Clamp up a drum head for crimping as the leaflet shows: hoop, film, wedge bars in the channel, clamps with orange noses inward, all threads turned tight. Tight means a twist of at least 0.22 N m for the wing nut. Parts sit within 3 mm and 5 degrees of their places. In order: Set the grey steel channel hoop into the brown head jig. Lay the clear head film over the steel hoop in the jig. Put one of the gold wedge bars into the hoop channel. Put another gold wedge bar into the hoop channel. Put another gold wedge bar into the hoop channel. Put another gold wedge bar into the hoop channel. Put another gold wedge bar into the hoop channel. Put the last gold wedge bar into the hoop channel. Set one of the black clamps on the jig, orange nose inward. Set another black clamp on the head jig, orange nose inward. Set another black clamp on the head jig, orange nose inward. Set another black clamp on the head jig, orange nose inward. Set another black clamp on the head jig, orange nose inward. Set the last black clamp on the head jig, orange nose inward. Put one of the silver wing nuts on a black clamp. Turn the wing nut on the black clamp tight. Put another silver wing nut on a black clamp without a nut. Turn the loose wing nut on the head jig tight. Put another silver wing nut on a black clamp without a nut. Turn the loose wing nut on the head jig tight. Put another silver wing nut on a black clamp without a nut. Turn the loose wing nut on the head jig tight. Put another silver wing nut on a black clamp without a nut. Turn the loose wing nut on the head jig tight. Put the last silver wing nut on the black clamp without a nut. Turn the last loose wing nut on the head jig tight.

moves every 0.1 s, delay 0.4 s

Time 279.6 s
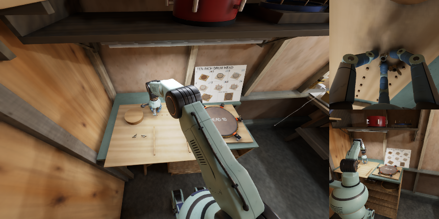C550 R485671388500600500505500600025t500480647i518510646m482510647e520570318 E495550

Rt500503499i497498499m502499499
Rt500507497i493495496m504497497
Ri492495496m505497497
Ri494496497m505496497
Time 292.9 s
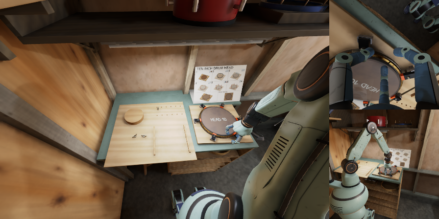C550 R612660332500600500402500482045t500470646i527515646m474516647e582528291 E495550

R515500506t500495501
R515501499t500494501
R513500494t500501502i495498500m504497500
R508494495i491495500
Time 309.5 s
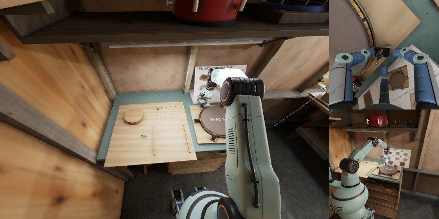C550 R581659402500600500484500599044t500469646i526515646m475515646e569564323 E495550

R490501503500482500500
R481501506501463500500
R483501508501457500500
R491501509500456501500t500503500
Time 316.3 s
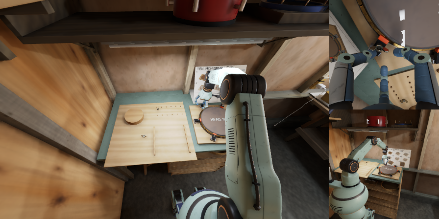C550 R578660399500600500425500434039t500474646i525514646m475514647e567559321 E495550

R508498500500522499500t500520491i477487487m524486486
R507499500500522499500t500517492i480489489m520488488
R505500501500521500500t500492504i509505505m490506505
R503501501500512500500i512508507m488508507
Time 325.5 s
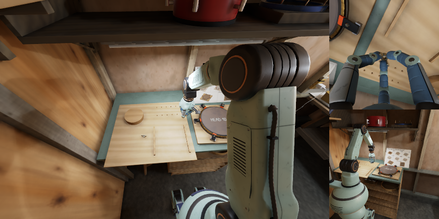C550 R541648363499600501401499486012t500485646i513507647m489505646e549530299 E495550

R551513466500472500500
R548516468500475499500
R536513475500481499500
R524510483499487499500
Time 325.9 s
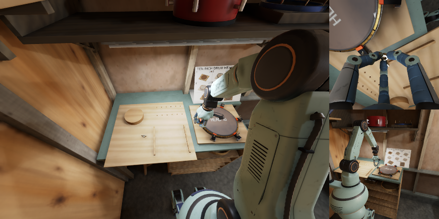C550 R564650347499600500419499441012t500485646i513507647m489505646e558523290 E495550

R512505492499493499500
R504502498
hold
hold
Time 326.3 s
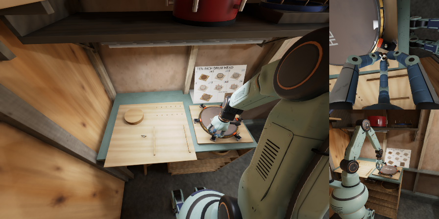C550 R583656335499600500442500418012t500485646i513507647m489505646e566522287 E495550

R499503501499495498500
R499506502497490497500
R500507502496490497500
R500506502497492498500
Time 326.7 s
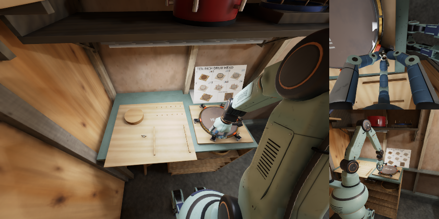C550 R585657333500600499446499416012t500485646i513507647m489505646e568522288 E495550

R500505501499495499500
R500504501500502500500i492495496m506498498
R500502501500524500500
R501501501500546500500t500503499m505498498
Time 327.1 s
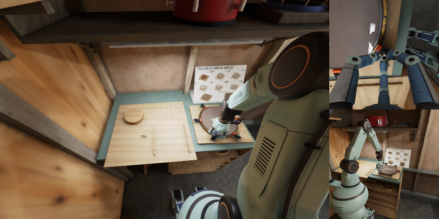C550 R585659334504600495457498410012t500485646i513507647m489505646e567524290 E495550

R501501501500555500500m505497497
R501501501500557499500i492496496m504497498
R502501501500557499500i491496495m504497497
R502500501500558500500m504497498
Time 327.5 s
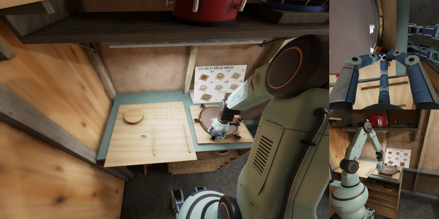C550 R585660334503600494438497422011t500486646i513507647m490506646e568525292 E495550

R502500500500557500500
R502500500500557500500
R501500500500557500500
R501499500500558500500
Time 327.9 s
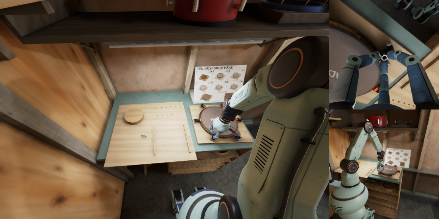C550 R585661335498600494400498497011t500485646i514507647m490506646e570526293 E495550

R501497499500557500500
R501496499500553500500
R500497500500533500500
R500498500500511500500i494496497m503498498
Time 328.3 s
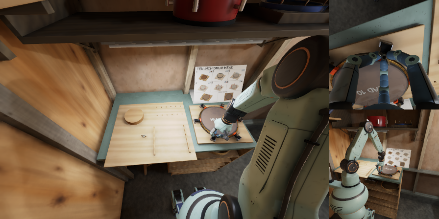C550 R586660335493600499443497582012t500485646i513507646m490505646e571525291 E495550

Rt501506497i497497499
hold
R499500500t500505498i498498499m501499499
R498499500499500499500t500501500i499499500m500499500
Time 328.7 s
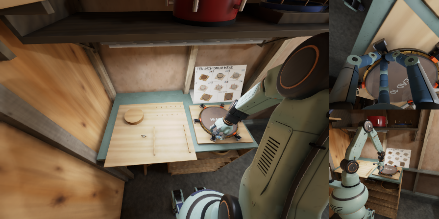C550 R586659335493600503490497599008t500484647i509506644m491504645e571524290 E495550

R497499501499500498500t500498500i501501499m499501500
R497499502499500497500t500496500i503502500m497502500
R497500503499500497500t500495500i506503500m496504500
R498500503499500497500t500484500i515508502m482513501
R498500503499500497500t500483499i514508502m480515501
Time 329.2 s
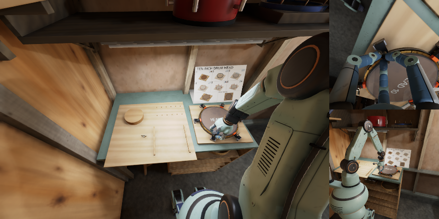C550 R586659335494600502490497599008t500484647i509506645m491503645e570524289 E495550

R499500503t500485499i511506502
R501501504t500497500i506503501m495504501
R503500504t500503500m501499500
R502500503t500505500
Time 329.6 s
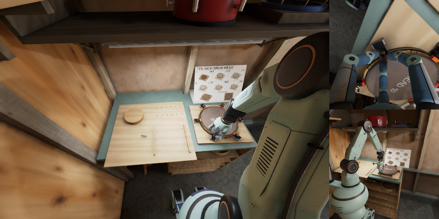C550 R585659336498600501490499599022t500477647i515509645m485507645e569524290 E495550

R501500502m502498500
hold
Rt500501500
hold
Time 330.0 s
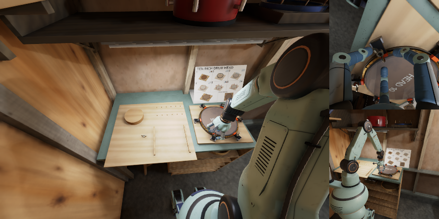C550 R586659337500600500490500600048t500466647i526515647m472517646e569525291 E495550

R498500500500496500500
R488501499500481500500
R478502498500465500500
R475501499500458500500
R477500502500457500500
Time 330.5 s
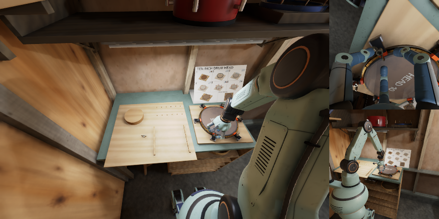C550 R586659338500600500489500599045t500469646i526515647m473515646e569525291 E495550

R484500505500457500500
R492501507500457500500t500504499
R500501506500457501500t500505499
R507500504500457501500
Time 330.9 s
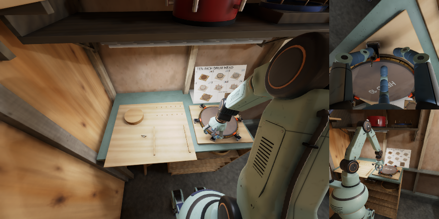C550 R578660337500600500448500585047t500467647i526515647m473515646e566524291 E495550

R513500498500456500500
R516501492500456500500t500498501
R516501485500459501500t500496501
R514500480500463501500
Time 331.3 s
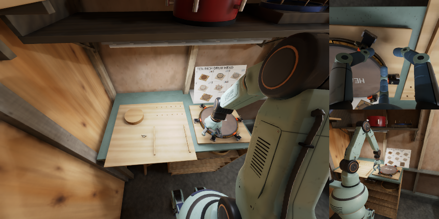C550 R574660339500600500407500536045t500470646i526515647m473515646e564525292 E495550

R509500480500477500500t500495501
R503500483t500496501
R498500484500499500500
R493501485
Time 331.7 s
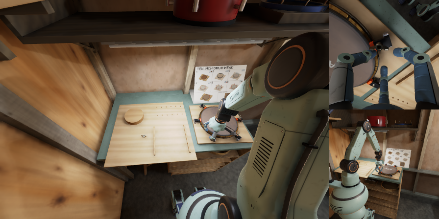C550 R580660336500600500404500472043t500473646i526515647m473515646e567524290 E495550

R488500490
R485500496t500503500
R485500503t500505499
R486500510t500506499
